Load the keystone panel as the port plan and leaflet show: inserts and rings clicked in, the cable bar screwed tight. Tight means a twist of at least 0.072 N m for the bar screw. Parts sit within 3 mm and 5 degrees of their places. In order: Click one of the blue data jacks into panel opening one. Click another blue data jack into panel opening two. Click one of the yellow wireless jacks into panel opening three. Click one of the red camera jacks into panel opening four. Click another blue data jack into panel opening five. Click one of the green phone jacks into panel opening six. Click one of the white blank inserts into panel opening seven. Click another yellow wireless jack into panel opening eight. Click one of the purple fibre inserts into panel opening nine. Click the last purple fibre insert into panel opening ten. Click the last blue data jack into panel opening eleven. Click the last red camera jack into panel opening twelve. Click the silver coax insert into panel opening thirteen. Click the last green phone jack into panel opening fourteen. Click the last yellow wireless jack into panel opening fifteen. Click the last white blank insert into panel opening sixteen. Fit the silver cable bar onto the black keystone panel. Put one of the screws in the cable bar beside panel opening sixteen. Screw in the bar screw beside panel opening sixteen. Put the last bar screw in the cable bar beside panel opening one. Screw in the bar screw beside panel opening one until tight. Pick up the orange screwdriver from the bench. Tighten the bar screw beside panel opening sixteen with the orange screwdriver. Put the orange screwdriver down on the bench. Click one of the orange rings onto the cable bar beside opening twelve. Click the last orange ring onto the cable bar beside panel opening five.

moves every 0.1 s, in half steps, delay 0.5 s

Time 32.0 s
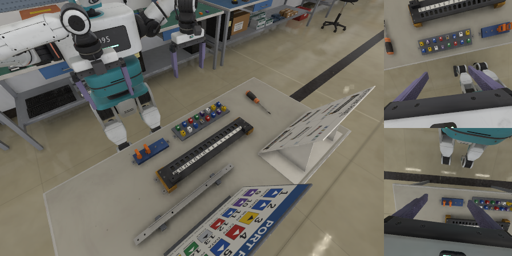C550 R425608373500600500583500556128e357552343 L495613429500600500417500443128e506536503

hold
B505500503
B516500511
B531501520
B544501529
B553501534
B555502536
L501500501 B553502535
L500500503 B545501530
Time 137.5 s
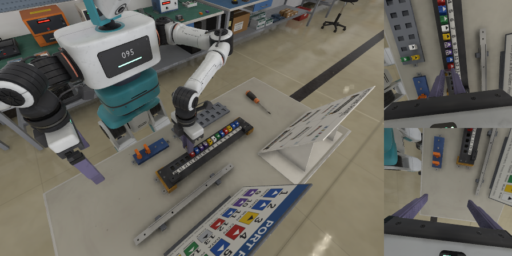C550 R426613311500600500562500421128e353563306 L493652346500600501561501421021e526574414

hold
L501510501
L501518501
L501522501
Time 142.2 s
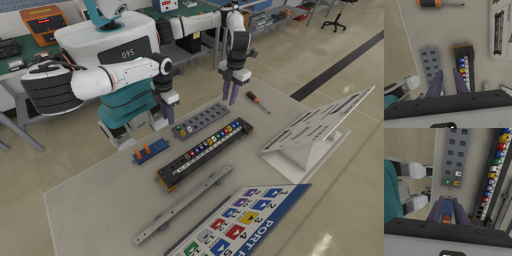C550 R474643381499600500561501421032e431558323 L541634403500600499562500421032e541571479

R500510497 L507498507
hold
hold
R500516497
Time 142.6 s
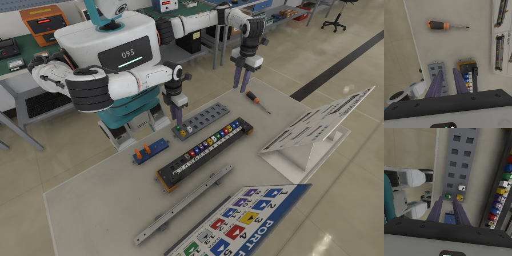C550 R480656390499600500561500421032e441565331 L555630420500600499562500421032e537573492

R499534496
R499536496
R499528499
R500516500
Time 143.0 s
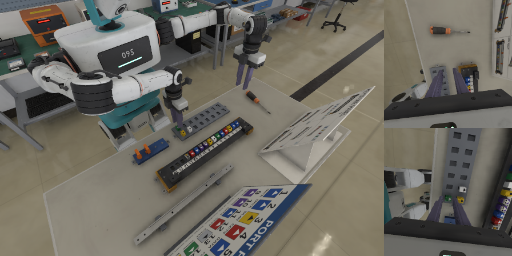C550 R480660390500600500561500421032e441567331 L558630423500600500562500421032e536574494

hold
hold
R500500500500500500468
hold
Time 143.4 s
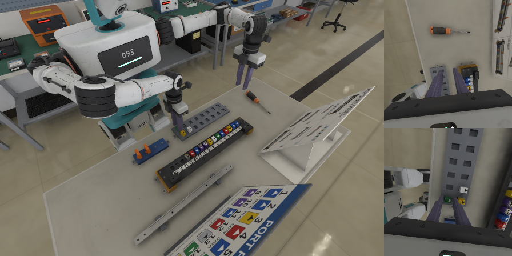C550 R480665389500600500561500421032e442570331 L558630423500600500562500421032e536574494

hold
hold
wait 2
R500498500
R500482500
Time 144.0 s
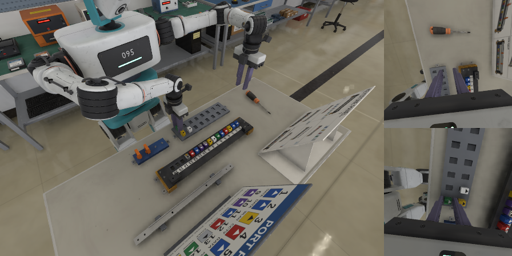C550 R480668389500600500561500421032e442571331 L558630423500600500562500421032e536574494

R500462500
R500442497
R502432493
R503444473
R507466451
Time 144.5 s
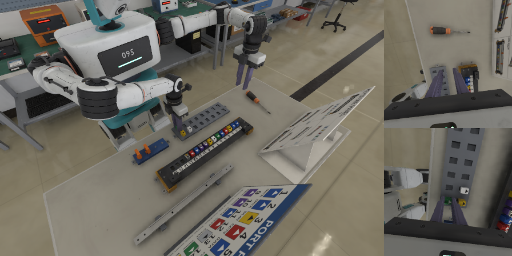C550 R480667389500600500561500421021e442571331 L558630423500600500562500421032e536574494

R512486423e461488462
R516496400
R517500392
R517500392
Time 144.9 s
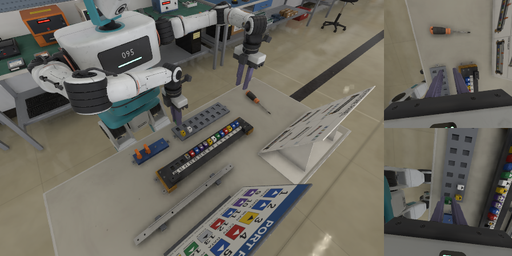C550 R480654388500600500561500421021e440565329 L558630423500600500562500421032e536574494

R517500392
R516502395
R514506413
R510512435
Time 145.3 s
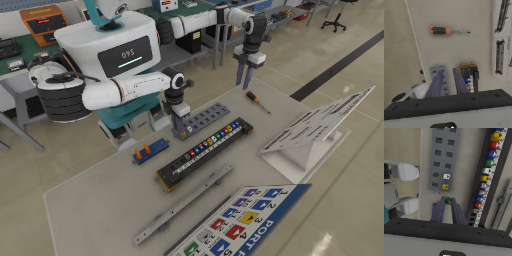C550 R482651373500600500561500421021e431563321 L558630423500600500562500421032e536574494

R505524463
R504532486
R501522499
hold
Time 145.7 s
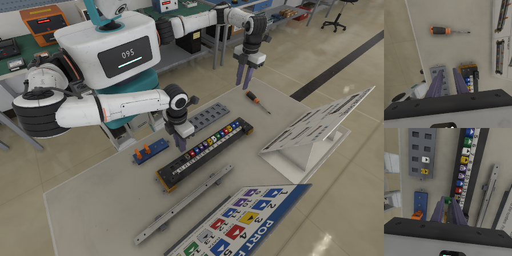C550 R487651346500600501561501421021e422565313 L558630423500600500562500421032e536574494

hold
R500500500
hold
R500510497
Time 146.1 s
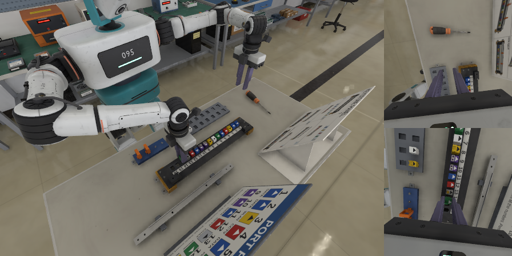C550 R488656340500600500561500421021e421569312 L558630423500600500562500421032e536574494

R500518497500498500500
R500522500
R500522500
R500526500
R500530500
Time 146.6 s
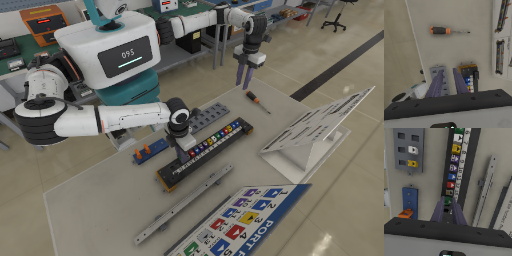C550 R488657340500600500561500421021e421569312 L558630423500600500562500421032e536574494

R500526500
R500520500
R500510500
R500498500
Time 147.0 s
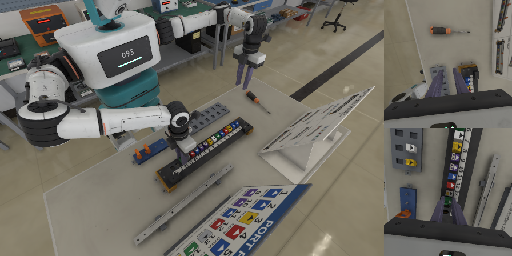C550 R488660339500600500562500422021e421571312 L557630423500600500562500421032e536574494

R500496500
R500494500
hold
hold
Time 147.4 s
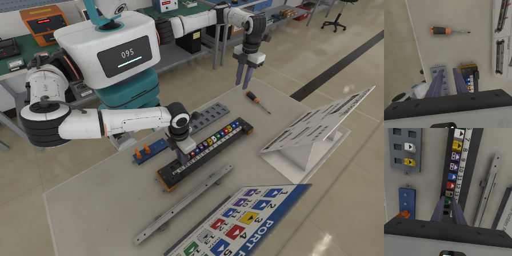C550 R488661339500600499562500422021e422572312 L557630423500600500562500421032e536574494

R500500500
hold
hold
L500502500
R500500500500500500511
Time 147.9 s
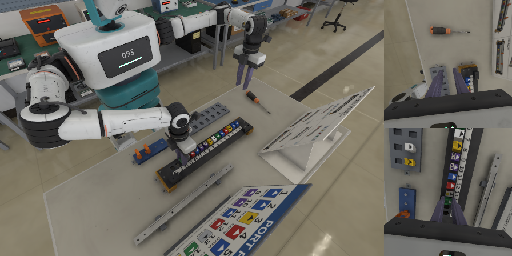C550 R488661339500600500562500422021e421572312 L558630423500600500562500421032e536574494

hold
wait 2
R500498500
R499482501
R499462501
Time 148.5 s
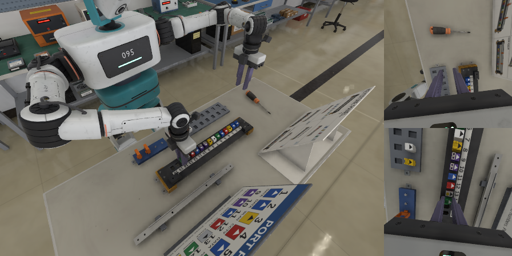C550 R488661339500600500562500422021e421572312 L558630423500600500562500421032e536574494

R499452514
R498456531
R499472557
R499490584
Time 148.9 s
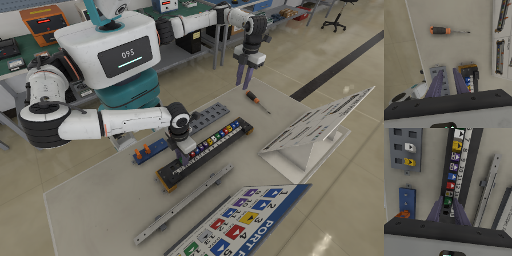C550 R488661339500600500562500422032e421572312 L558630423500600500562500421032e536574494

R498498598500502500500
R497500602
R497500599
R498502595
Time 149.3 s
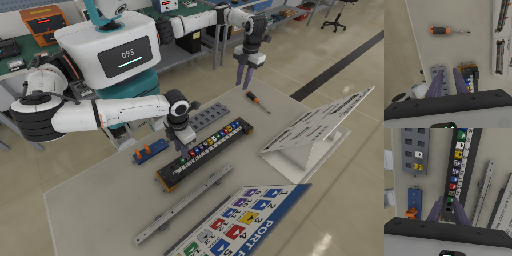C550 R487651344500600500562500422032e421567312 L558630423500600500562500421032e536574494

R498516576
R498534552
R500542527e519518515
R499540508e509514508
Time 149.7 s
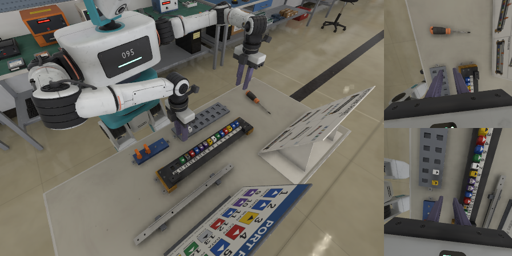C550 R487650366500600499561499421032e429565319 L558630423500600500562500421032e536574494

R499526501
hold
hold
hold
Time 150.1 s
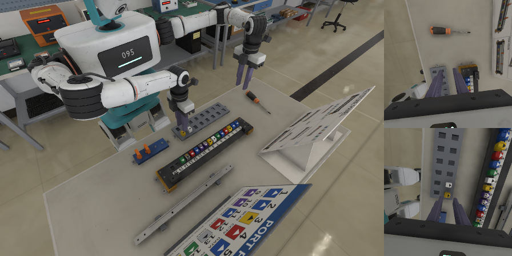C550 R486654380500600499561499421032e438566327 L558630423500600500562500421032e536574494

R501518499 Le498488504
R501536499
R500538500
R500530500
R500516500
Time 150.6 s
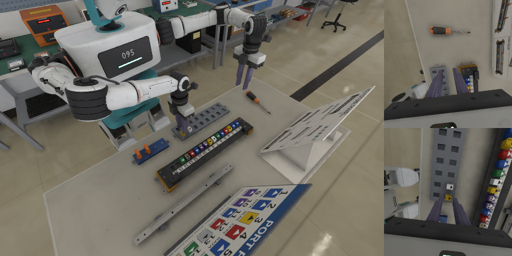C550 R486660381500600500561500421032e439568328 L558630423500600500562500421032e536574494

hold
hold
R501498499500500500468
hold
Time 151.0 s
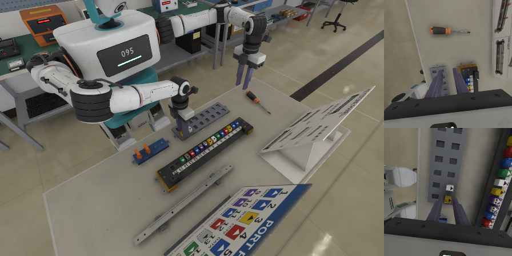C550 R486666381500600500561500421032e440571328 L558630423500600500562500421032e536572494

hold
R500500500
hold
hold
R500498500
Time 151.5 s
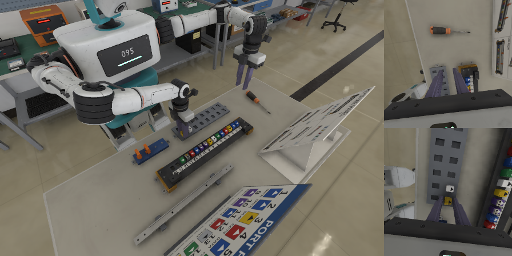C550 R487668381500600500561500421032e440572328 L558630423500600500562500421032e536573494

R500484500
R500466500
R500446500
R499434496
R497442479
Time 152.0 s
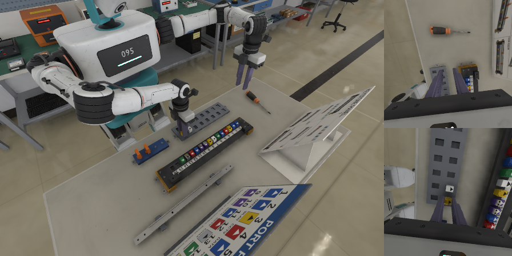C550 R487668380500600500561500421021e440572328 L558630423500600500562500421032e536572494

R495460459
R494482433
R493494410
R491500399
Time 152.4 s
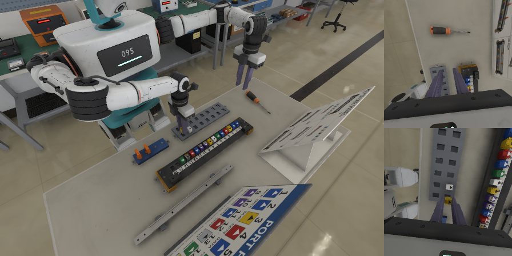C550 R487660380500600500561500421021e439568327 L558630423500600500562500421032e536573494

R489502397
R491502399
R492502403
R494506420e466502479
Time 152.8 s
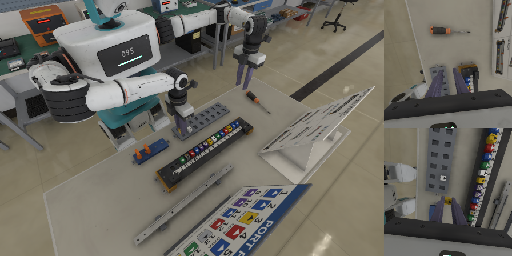C550 R486651369500600500562500421021e433564322 L558630423500600500562500421032e536573494

R495512440e478502487
R498522467
R501530489
R500522497
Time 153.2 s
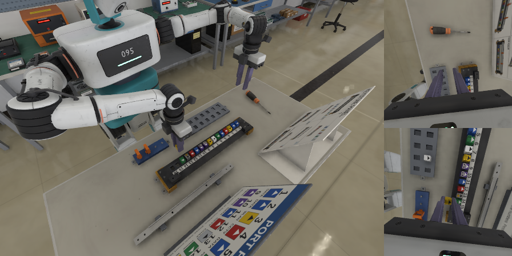C550 R484651346500600500561500421021e421565312 L558630423500600500562500421032e536573494

hold
hold
hold
R501508501
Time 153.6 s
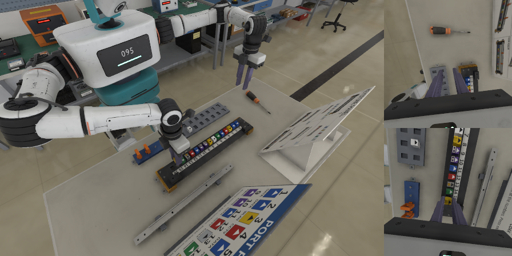C550 R483655336500600500561500421021e415567309 L558630423500600500562500421032e536572494

R501518501
R501524501500498500500
R500522500
R500526500
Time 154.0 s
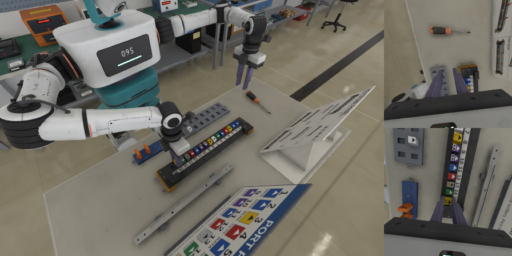C550 R483657335500600500561500421021e416568309 L558630423500600500562500421032e536572494

R500530500
R500526500
R500520500
R500508500
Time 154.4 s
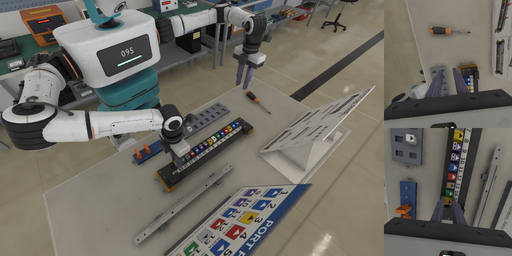C550 R483660336500600500562500422021e416570309 L557630423500600500562500421032e536572494

R500498500
R500494500
hold
hold
